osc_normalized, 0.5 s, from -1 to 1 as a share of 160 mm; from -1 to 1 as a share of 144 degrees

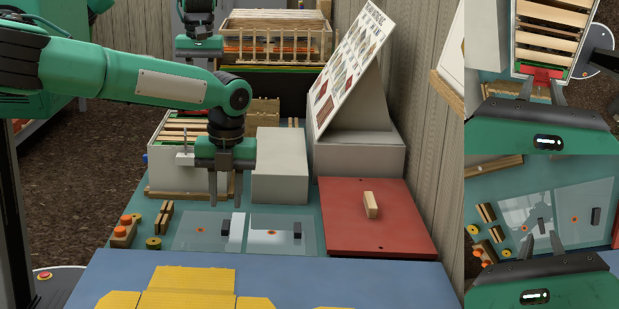R 557 -379 851, -1 1 -100, 100 -1 -1, 34. L 460 12 969, 0 0 -100, -100 0 0, 35. Base. Camera 652 -1400 1344, -8 93 -36, 100 8 0

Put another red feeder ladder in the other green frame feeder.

[0.000, 0.000, 0.000, 0.000, 0.000, 0.000, 0.39, -0.002, 0.018, -0.133, -0.003, 0.002, 0.004, 0.47, 0.000, 0.000, 0.000]
